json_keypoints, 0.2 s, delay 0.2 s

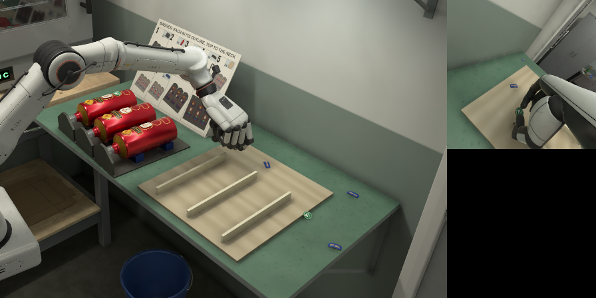R 805 -88 52, 2 -1 -100, 37 -93 2, 7, tips 25 46 155, 25 86 156, 9 63 96, -14 59 85, -31 57 78. Base. Camera -87 -1138 949, 53 65 -55, 80 -60 7
{"arm": {"points": [802.9, -86.1, 172.1, 800.0, -75.3, 51.9, 809.9, -100.3, 52.4], "thumb": [24.5, 45.8, 154.7], "index": [25.2, 85.6, 156.1], "middle": [9.2, 62.5, 95.7], "ring": [-13.9, 58.5, 85.4], "little": [-30.7, 57.0, 77.5]}, "base": [0.0, 0.0, 0.000]}

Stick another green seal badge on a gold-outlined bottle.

{"arm": {"points": [798.1, -85.9, 172.1, 794.6, -76.2, 51.9, 803.5, -99.0, 52.3], "thumb": [24.5, 47.0, 153.3], "index": [25.2, 83.7, 155.2], "middle": [9.2, 62.7, 96.2], "ring": [-14.1, 58.4, 85.6], "little": [-30.4, 56.9, 77.9]}, "base": [0.0, 0.1, 0.000]}
